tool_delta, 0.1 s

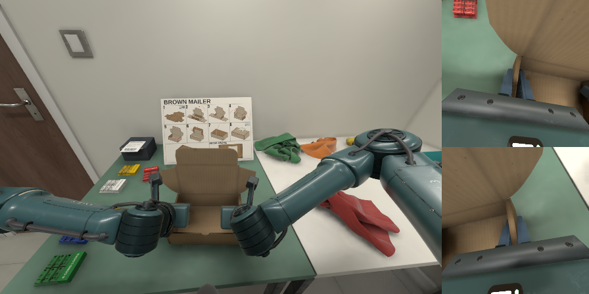R 57 406 284, 2 73 68, 100 0 -2, 9. L -131 391 286, 1 71 71, 100 0 -2, 12. Base. Camera 428, 0 52 85, 100 0 0

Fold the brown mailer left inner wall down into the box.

R494501509498506500491 L500500501500500500495 B500500500
